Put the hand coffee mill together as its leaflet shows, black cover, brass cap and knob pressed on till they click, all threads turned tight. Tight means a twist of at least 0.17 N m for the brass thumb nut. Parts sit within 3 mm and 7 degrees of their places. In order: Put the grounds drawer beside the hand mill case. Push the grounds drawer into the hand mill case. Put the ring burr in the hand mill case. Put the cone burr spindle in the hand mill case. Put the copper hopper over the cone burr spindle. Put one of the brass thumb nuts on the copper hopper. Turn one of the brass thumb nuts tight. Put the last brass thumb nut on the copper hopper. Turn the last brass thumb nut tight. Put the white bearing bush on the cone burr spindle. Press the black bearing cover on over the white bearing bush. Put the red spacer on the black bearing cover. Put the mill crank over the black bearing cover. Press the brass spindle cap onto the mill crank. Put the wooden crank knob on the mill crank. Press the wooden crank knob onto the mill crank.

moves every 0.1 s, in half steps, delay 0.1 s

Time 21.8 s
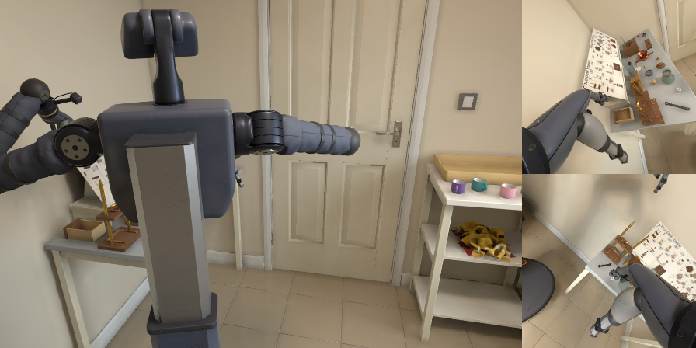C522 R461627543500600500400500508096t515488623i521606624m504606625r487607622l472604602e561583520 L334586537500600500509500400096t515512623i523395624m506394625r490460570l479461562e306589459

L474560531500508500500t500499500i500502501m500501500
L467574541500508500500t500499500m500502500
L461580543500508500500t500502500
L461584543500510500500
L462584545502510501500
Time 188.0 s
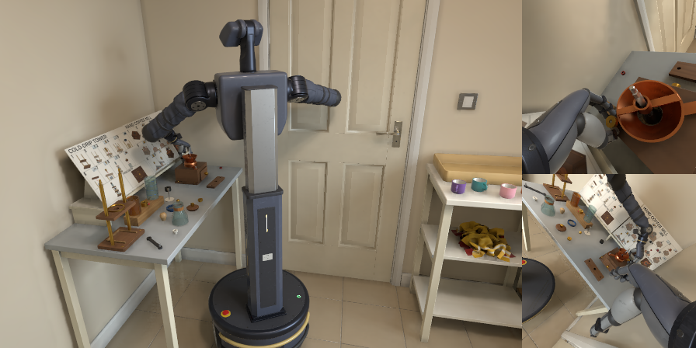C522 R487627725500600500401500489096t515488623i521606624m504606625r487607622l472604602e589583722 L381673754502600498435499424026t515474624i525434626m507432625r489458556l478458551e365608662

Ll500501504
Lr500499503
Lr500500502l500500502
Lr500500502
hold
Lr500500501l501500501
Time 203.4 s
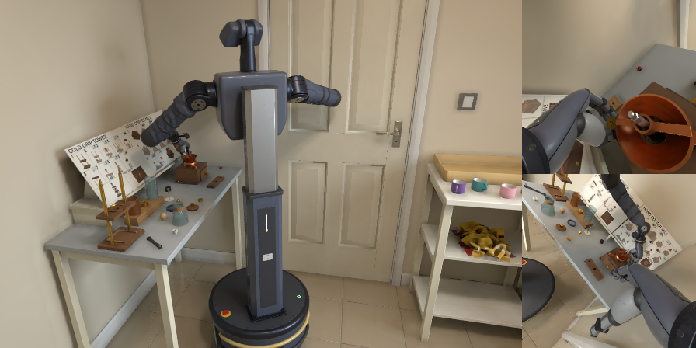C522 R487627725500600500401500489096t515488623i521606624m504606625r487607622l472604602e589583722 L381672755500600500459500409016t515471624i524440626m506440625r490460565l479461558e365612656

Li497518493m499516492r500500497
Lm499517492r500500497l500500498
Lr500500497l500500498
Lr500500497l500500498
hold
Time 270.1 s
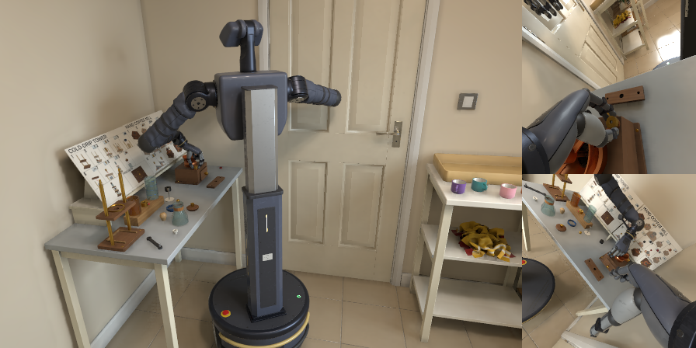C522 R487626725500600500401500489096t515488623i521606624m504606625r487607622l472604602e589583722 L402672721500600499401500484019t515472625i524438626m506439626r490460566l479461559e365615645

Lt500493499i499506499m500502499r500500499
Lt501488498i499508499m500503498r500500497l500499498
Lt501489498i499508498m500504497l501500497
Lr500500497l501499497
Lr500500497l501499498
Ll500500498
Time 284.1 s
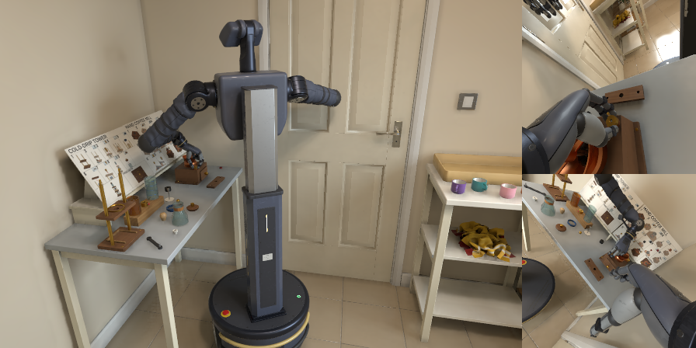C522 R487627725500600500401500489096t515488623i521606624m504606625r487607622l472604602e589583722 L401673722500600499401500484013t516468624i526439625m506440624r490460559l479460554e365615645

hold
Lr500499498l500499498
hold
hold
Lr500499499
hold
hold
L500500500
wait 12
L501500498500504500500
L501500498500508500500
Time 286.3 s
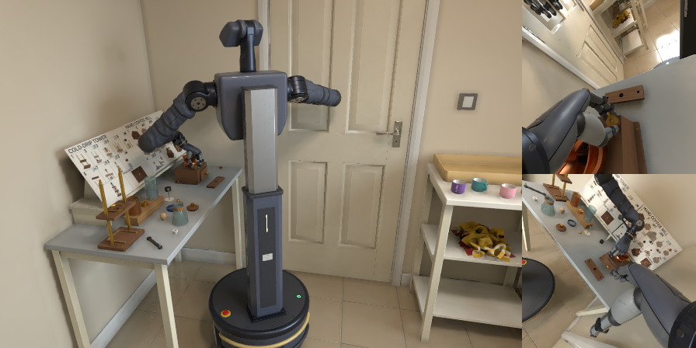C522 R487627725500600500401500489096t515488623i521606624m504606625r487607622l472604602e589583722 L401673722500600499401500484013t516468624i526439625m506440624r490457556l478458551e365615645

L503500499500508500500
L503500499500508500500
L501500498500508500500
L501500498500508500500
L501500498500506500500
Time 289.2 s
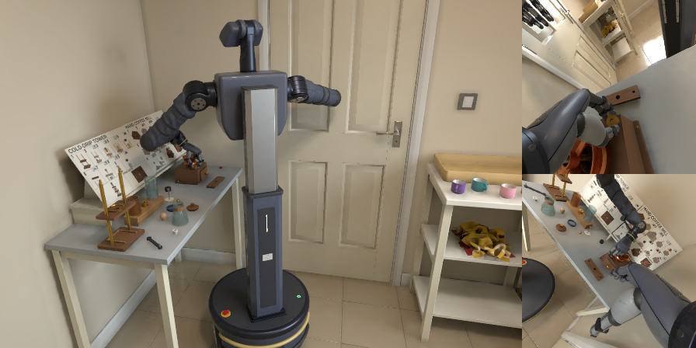C522 R487626725500600500401500489096t515488623i521606624m504606625r487607622l472604602e589583722 L401673722501600499400501499015t518469624i526437625m506440624r490457556l478458551e366615649

Lt499503500i500496500m500496500
Lt498510500i500490500m500488501r500500503l500501503
Lt498510500i499491500m500485501r500501504
Lt498507501i498494500m500491501r500502507l501502506
Lt498503500i498498500
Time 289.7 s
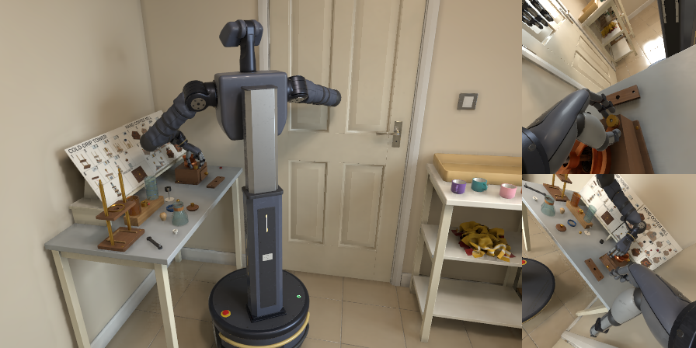C522 R487626725500600500401500489096t515488623i521606624m504606625r487607622l472604602e589583722 L401673722501600499400501499036t517479624i526427626m506428625r490458558l478459553e366615649

Lr499500503l500500503
Lt499500500r500500502l500500502
Lr500500502l500500502
hold
Lr500500502
Ll501501501
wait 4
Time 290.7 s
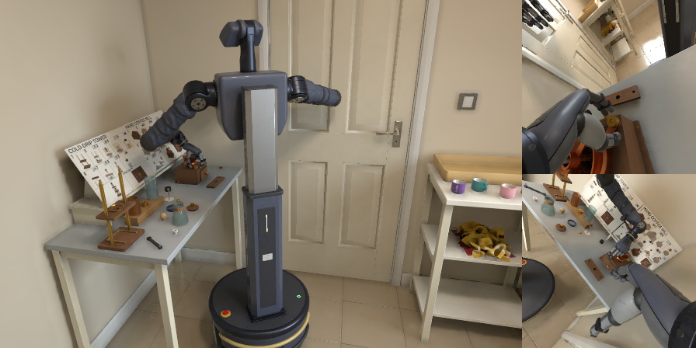C522 R487627725500600500401500489096t515488623i521606624m504606625r487607622l472604602e589583722 L401673722501600499400501499041t515481624i524426625m506425625r490459566l479461560e366615649

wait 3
Ll500499501
hold
hold
L501500498500498500500
L500500500500496500500
L500500500500494500500
L500500500500494500500l500501500
L500500500500494500500l500501499
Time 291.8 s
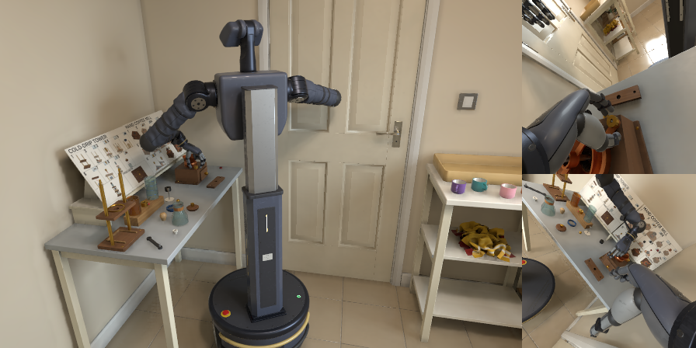C522 R487627725500600500401500489096t515488623i521606624m504606625r487607622l472604602e589583722 L401672722500600500400500496041t515481624i524426626m506425625r490459566l479460560e366615648

L499500502500494500500
L500502500498494499500
L500500500498494499500
L500500500500494500500
L498502499500494500500
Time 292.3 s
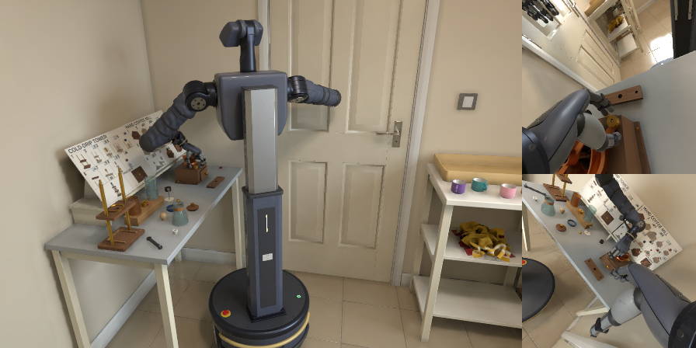C522 R487627725500600500401500489096t515488623i521606624m504606625r487607622l472604602e589583722 L401672722501600499400500490041t515481624i524426626m506425625r490459566l479461559e365615647

L499502497500494500500
L498500499500494500500
L500500500
Ll500499501
hold
hold
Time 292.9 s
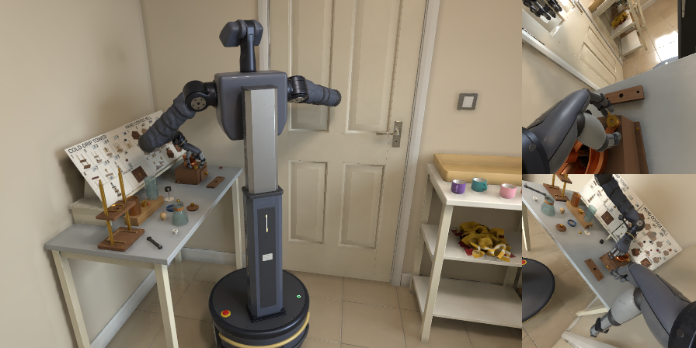C522 R487627725500600500401500489096t515488623i521606624m504606625r487607622l472604602e589583722 L401672722500600500401500486041t515481624i524426625m506425625r490459566l479461560e365615645

L503500499500488500500
L504500497500478500500t500496500i500505500m500504500
L502500496500484500500t500495500m500505500l500501500
Lt500495500i500506500m500505500
Lt500495500i500506500m500505500
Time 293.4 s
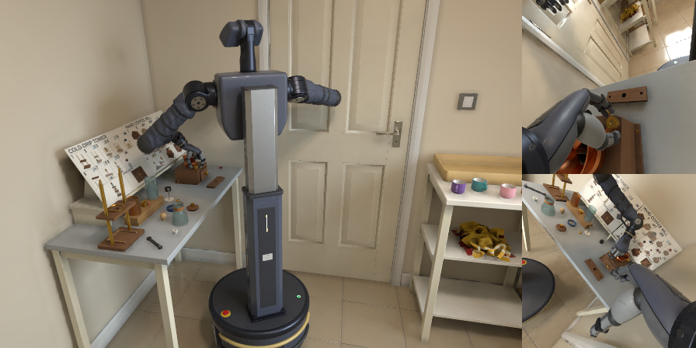C522 R487626725500600500401500489096t515488623i521606624m504606625r487607622l472604602e589583722 L402672721500600500403500476033t515478624i524430626m506429625r490459566l479461560e365615642

Lt500496500i500506500m500505500
Lt500496500i500506500m500505500
Lt500495500i500506500m500505500
Lt500495500i500506500m500505500
Lt499500500i499501500m500505500
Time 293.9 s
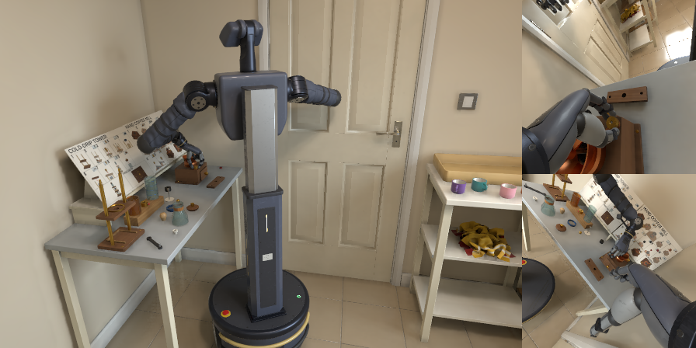C522 R487626725500600500401500489096t515488623i521606624m504606625r487607622l472604602e589583722 L402672721501600500403500476020t515472625i524438626m506437625r490459566l479461560e365615642

Lm500505500
Lt500492498i499506498m500503499
Lt502478494i498513496m500507496r500500497l501499498
Lt503471490i498516495m500510494l501500497
Li497514495r500500497l501500497
Li497515495m499510495r500500497l501500497
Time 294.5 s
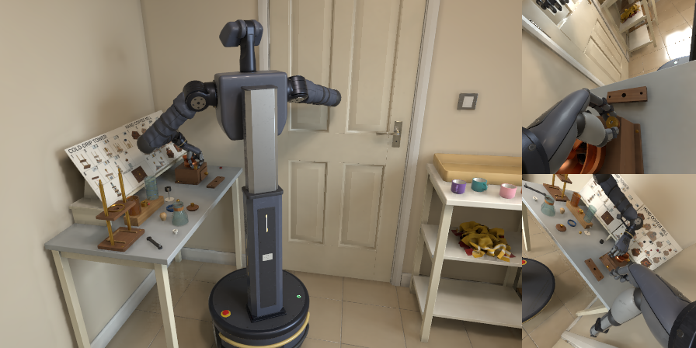C522 R487626725500600500401500489096t515488623i521606624m504606625r487607622l472604602e589583722 L402672721501600500403500476015t515471625i524440626m506440625r490459564l479461558e365615642

Lr500500497
Lr500500497l500500498
Lr500500497l500500498
L502500501500502500500
L502500501500510500500r500499497l500499498
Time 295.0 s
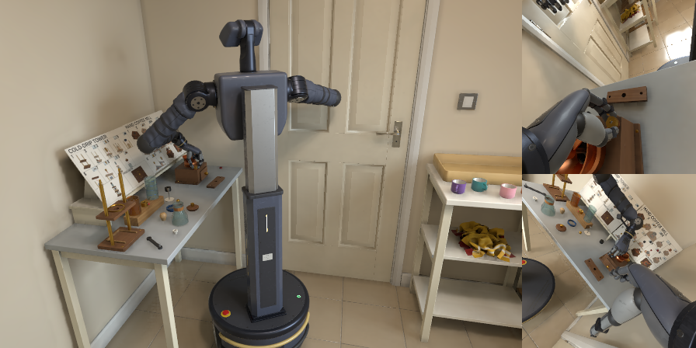C522 R487626725500600500401500489096t515488623i521606624m504606625r487607622l472604602e589583722 L401672721501600500403500476014t515470624i525440626m505440625r490460560l479461554e365615642

L502500501500520500500t503473490i496516494m500511496l500499498
L502500501500526500500t503469488i496517493m500512495
L500500500502528501500t503466485i496519492m500513494r499499499l500499499
L501500498500528500500t502464484i496520491m500513493r499499499
L501500498500528500500l500499499
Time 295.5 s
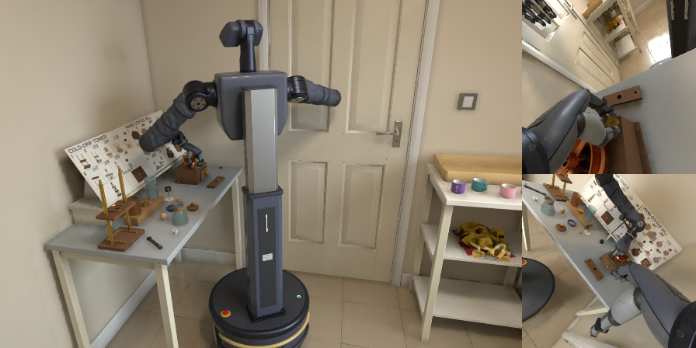C522 R487627725500600500401500489096t515488623i521606624m504606625r487607622l472604602e589583722 L401672721500600500400500496014t518470625i524440626m505442625r490458557l479459552e365615647

L501500498500526500500t500465484r500499499
L500500496500526500500
L500500496499528502500t497466484i498522491
L500500496499528502500
L498500495500528500500t494466484m500512494
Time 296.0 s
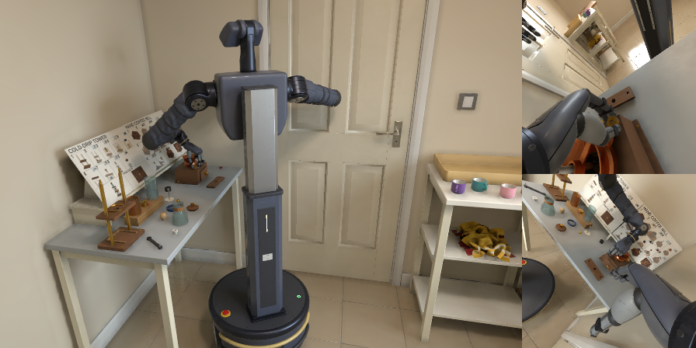C522 R487627725500600500401500489096t515488623i521606624m504606625r487607622l472604602e589583722 L402672722500600500402500521013t521469624i526440626m505442624r490457556l478459551e367615653

L498500495500528500500i493519492
L499500493500528500500
L498500495499528502500
L498500495499528502500t493466485i495521491
L497500496500526500500
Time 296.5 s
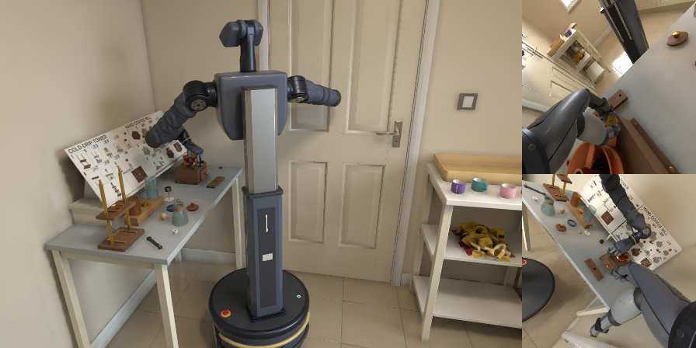C522 R487627725500600500401500489096t515488623i521606624m504606625r487607622l472604602e589583722 L401672721500600500410500544013t521469624i525440626m505441625r490457556l478459551e369614659

L498500499500516500500
Lt497475491i495510496m500512495
L504500502500494500500t498492497i498502499m500505498
L504500505500488500500t500501500i500498500m500500499
L504500505500490500500t500502500i500498500m500498500
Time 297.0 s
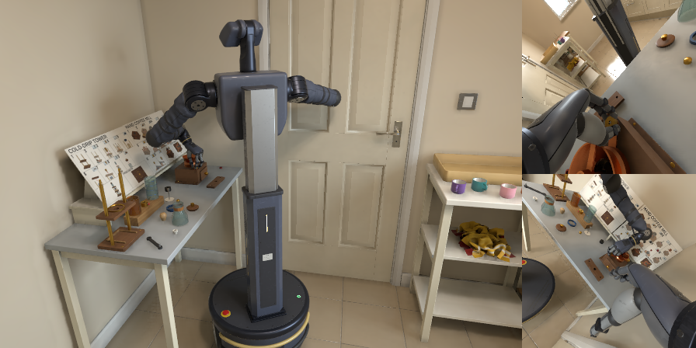C522 R487626725500600500401500489096t515488623i521606624m504606625r487607622l472604602e589583722 L401672721500600500413500550012t520469624i527444625m505439625r490457556l478459551e369614661

Lt499503500i500497500m500497500
Lt499504500i500496500m500496500
Lt497506500i499490500m501494500r500500503l500500503
Lt495505500i498489500m501496500r500501504l500501503
Lt495503500i497493500r500502507l501502506
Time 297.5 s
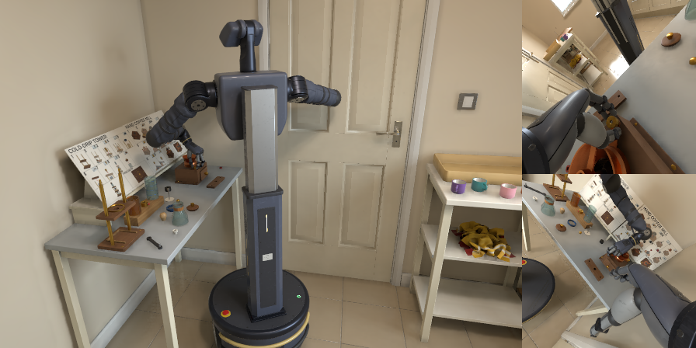C522 R487627725500600500401500489096t515488623i521606624m504606625r487607622l472604602e589583722 L402672721500600500412500547026t519475624i527435625m505433625r490458558l478459552e369614661

Lt496500500i498499500r500501504l500501503
L497498501r500499503l500500503
L497498501500492500500t498499500r500500502l500500502
L499498502500460500500t498500500r500500502
L500500500500424500500
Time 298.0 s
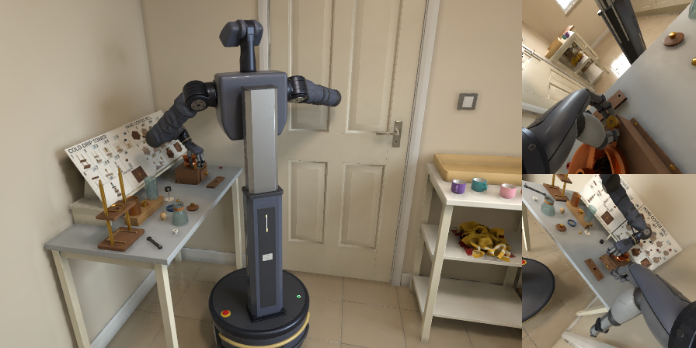C522 R487627725500600500401500489096t515488623i521606624m504606625r487607622l472604602e589583722 L402672722500600500409500541028t514475624i524431625m506432625r490459564l478460558e369614660

L499500497500406500500t501500500r500501501l500500501
L499500497500410500500r500501501
L501498498501444498500r500501501
L500500500501480498500l501501501
L502502501500496500500
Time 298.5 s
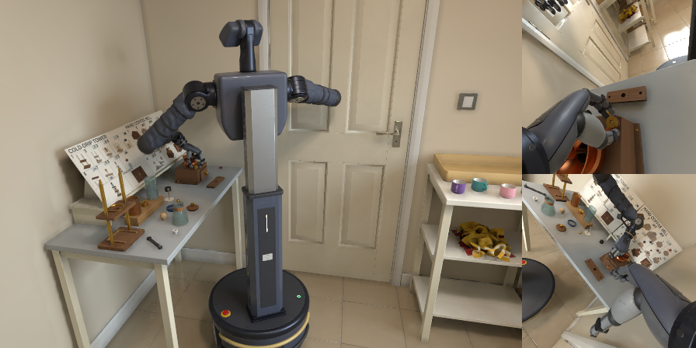C522 R487626725500600500401500489096t515488623i521606624m504606625r487607622l472604602e589583722 L401672721500600500403500476028t515475624i524431625m506432625r490460566l478460559e365616643

L502500501t500496500i500503500m500504500
Lt500495500i500504500
L498500499t500495500i500504500m500505500
Lt500501500i500504500m500505500
Lt500501500i500504500m500505500
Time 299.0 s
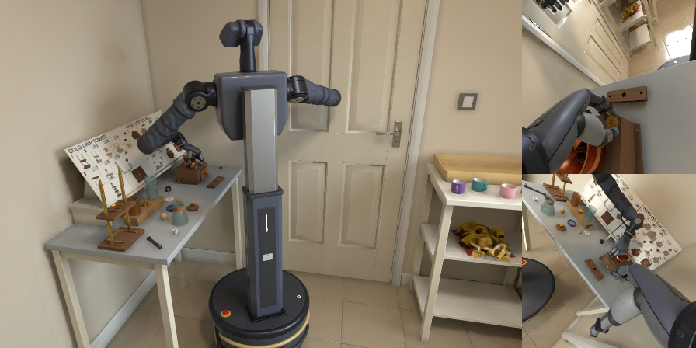C522 R487626725500600500401500489096t515488623i521606624m504606625r487607622l472604602e589583722 L401672721500600500403500475021t515472625i524435625m506436625r490460566l479461560e365616642

Li500505500m500502500
Lt501494499i499502500m500502499
Lt502484496i498505498m500506497r500499498l500500498
Lt503476492i498510496m500510495r500500497
Lt503476491i498511496m500511495r500500497l501500497
Lt503476492i498513496m499512495r500500497l501499497
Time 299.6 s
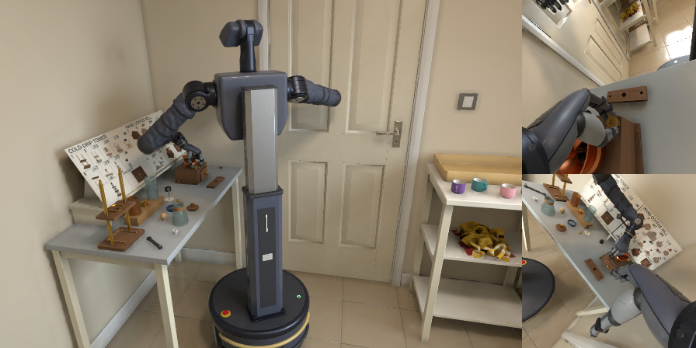C522 R487627725500600500401500489096t515488623i521606624m504606625r487607622l472604602e589583722 L401672721500600500403500476016t515470624i524438625m506439625r490460564l479461558e365616642

Lr500500497
Lr500500497l500500498
Lr500500497l500500498
hold
Lr500499497l500499498
L500500500500502500500
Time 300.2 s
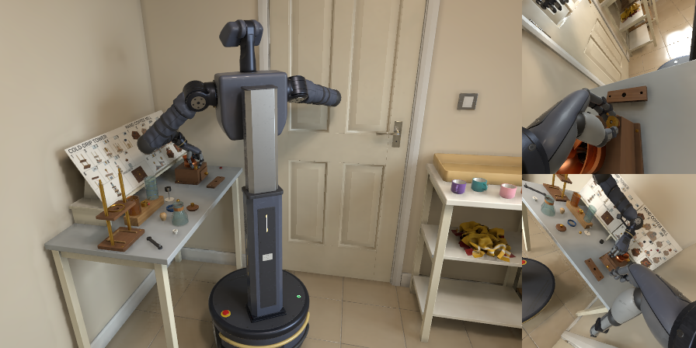C522 R487627725500600500401500489096t515488623i521606624m504606625r487607622l472604602e589583722 L401672721500600500403500476015t514469624i524438625m505440625r490460559l479460554e365616642

L501498498500512500500
L501498498500520500500r499499499l500499499
L501500498500526500500
L501500498500526500500
L501500498500526500500t501476491i498513495m501509496r500499499l500499499
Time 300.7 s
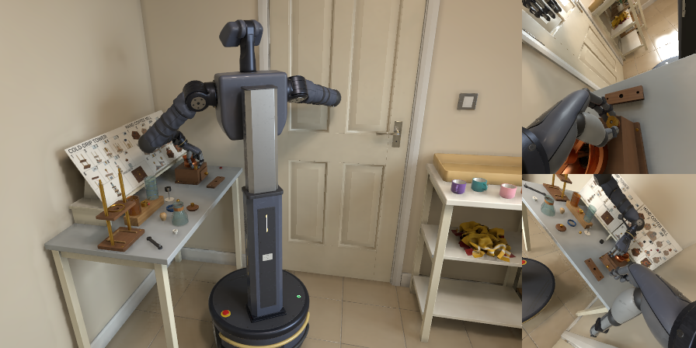C522 R487627725500600500401500489096t515488623i521606624m504606625r487607622l472604602e589583722 L401672721500600500401500489015t516470624i524438625m505441625r490458557l478459552e365616645

L500498496500528500500t500475490m501510495
L500500496500528500500t499471488i498516494m500511495r500499499
L500500496500526500500t499468486i498517493m499513493
L501498494499526502500t498468485i497518493
L501498494497528501500
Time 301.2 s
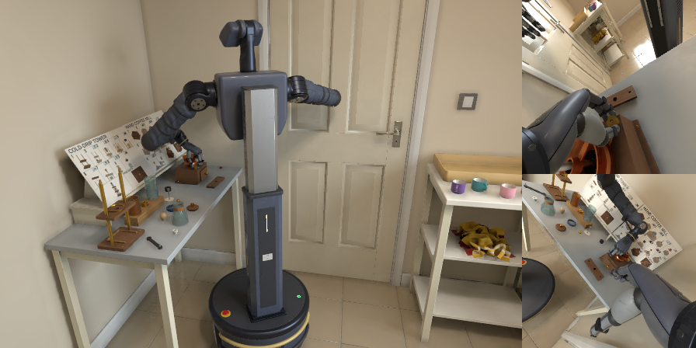C522 R487627725500600500401500489096t515488623i521606624m504606625r487607622l472604602e589583722 L401672722500600501401500513013t519468624i525438625m505442624r490457556l478458551e367615651

L500498496498528499500t497469486
L501498494500528500500
L501498494500528500500t494470487
L499498493500528500500
L499498493499528502500t492469486
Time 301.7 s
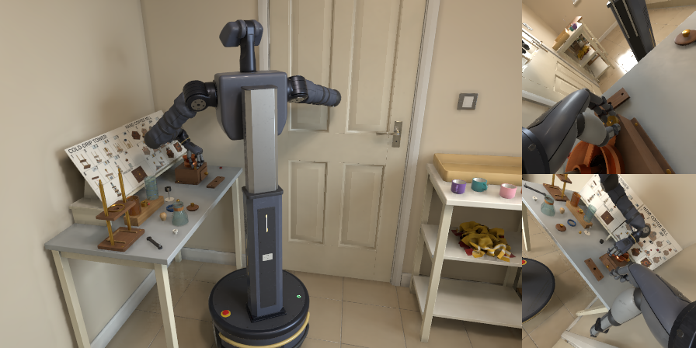C522 R487627725500600500401500489096t515488623i521606624m504606625r487607622l472604602e589583722 L401672722500600500407500537012t521468624i524438625m504443624r490457556l478458551e369615658

L499498493499526502500
L498498492500518500500t490470486
L498498492500506500500t496478491i498514495m501509496
L498498495499496502500t497492498i499505499m501503499
L500498496499488502500t500501500i500499500m500499500
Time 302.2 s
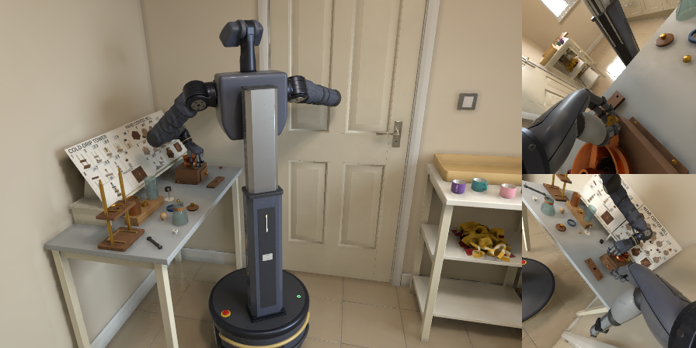C522 R487627725500600500401500489096t515488623i521606624m504606625r487607622l472604602e589583722 L401672722500600501414500552012t521467624i524438625m503444624r490457556l478458551e370614661

Lt499502500i500498500m500498500
Lt499502500i500497500m500496500
L499500497t499503500i500496500m500495500
Lt496505500i500496500m501491500r500500503l501502503
L498500499500498500500t494504500m501491501r500501503l500501503
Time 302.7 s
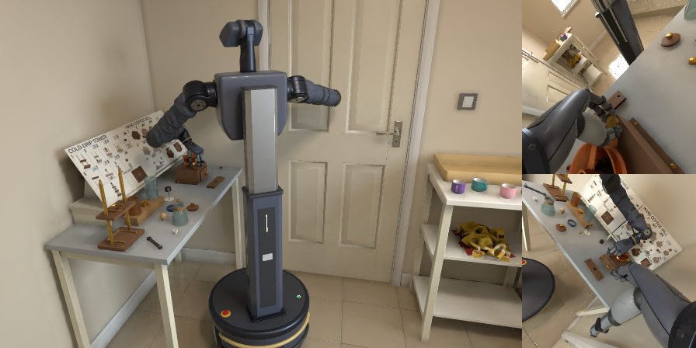C522 R487627725500600500401500489096t515488623i521606624m504606625r487607622l472604602e589583722 L402672721500600500412500547020t522472624i524434626m503439624r490457556l478458551e369614660

Lt495502500m502495501r500502507l500501504
Lt497500500m502499501r500501503l500501502
Lr500500502l501502504
L501500503500494500500m501500500r500500502
L501500503500460500500t499500500l501501503e487500470
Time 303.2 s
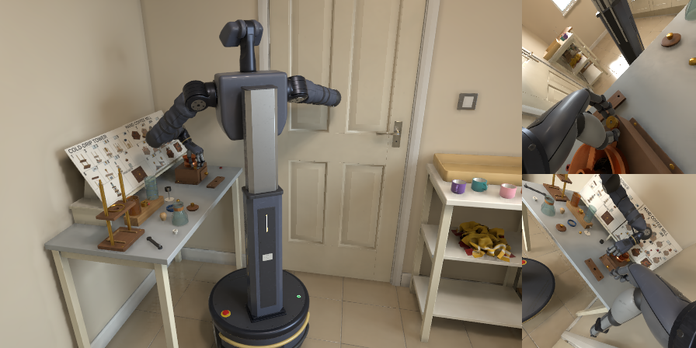C522 R487627725500600500401500489096t515488623i521606624m504606625r487607622l472604602e589583722 L401672721500600500412500547028t516475624i524432626m506432625r490459561l478460556e369614660

L500500500500422500500r500500502
L499500497501406498500r500500502l500500502
L499500497501410498500r500500502
L500498500501442498500
Lr500501501
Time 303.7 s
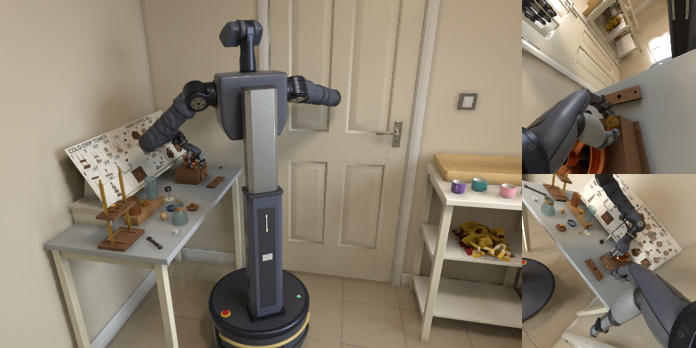C522 R487627725500600500401500489096t515488623i521606624m504606625r487607622l472604602e589583722 L401672721500600500400500492028t515475624i524432626m506432625r490459565l479461559e365615645

hold
L500502500500500500500t500497500i500505500m500504500
Lt500496500i500506500m500505500
Lt500496500i500506500m500505500
Lt500501500i499506500m500505500
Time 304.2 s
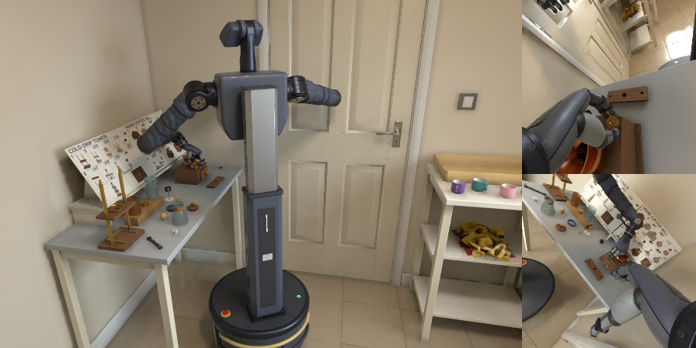C522 R487627725500600500401500489096t515488623i521606624m504606625r487607622l472604602e589583722 L401672722500600500403500475023t515473624i524435626m506435625r490460566l478461560e365615642

Li499501500m500505500
Lm500503500
L500500500t501486497i499508497m500505497r500500499l500499499
Lt503474492i498514495m499510494r500500497l501500497
Li498514495m499511494l501499497
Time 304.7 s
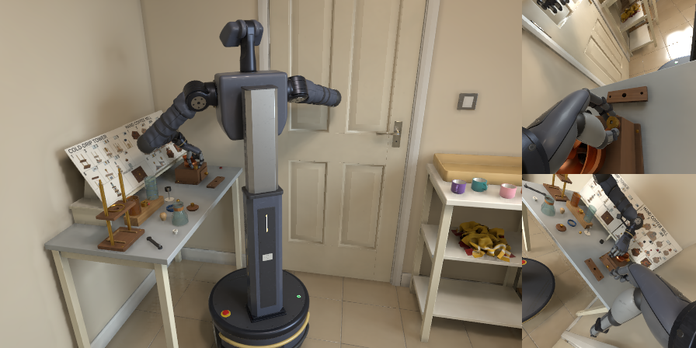C522 R487627725500600500401500489096t515488623i521606624m504606625r487607622l472604602e589583722 L402672721500600500403500476020t515474624i523438626m506439626r490460566l478461560e365615642

Lt503476492i498514495r500500497
Lt504477492r500500497l501500497
Ll500500498
Lm500510496r500500497l500500498
Lr500499497l500500498
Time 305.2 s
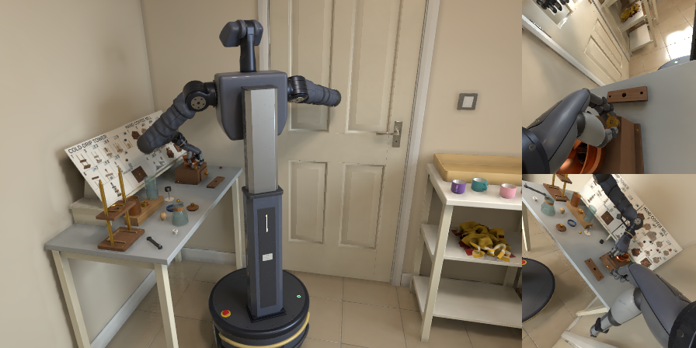C522 R487627725500600500401500489096t515488623i521606624m504606625r487607622l472604602e589583722 L401672721500600500403500476015t514470624i524439625m506440624r490460561l479460555e365615642

L500498500500502500500
L501498498500512500500i497514495r500499498l500499498
L501500498500520500500
L501500498500526500500
L499498497500526500500r499499499l500499499
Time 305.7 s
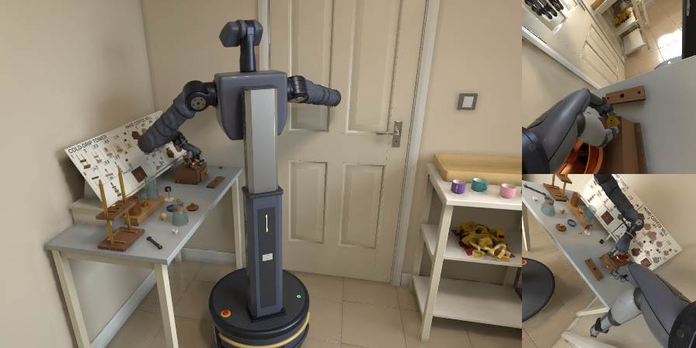C522 R487627725500600500401500489096t515488623i521606624m504606625r487607622l472604602e589583722 L401672722500600500401500486015t515470624i524439625m506441625r490459558l478459552e365615644

L499500497500526500500t502475490i497516494
L500500496499528502500t502472489i497518494m500511495r500499499l500499499
L500498496499528502500t501469487i497520492m499512494r500499499
L498500495500528500500t500467486
L498500495500526500500i497521491r500499499
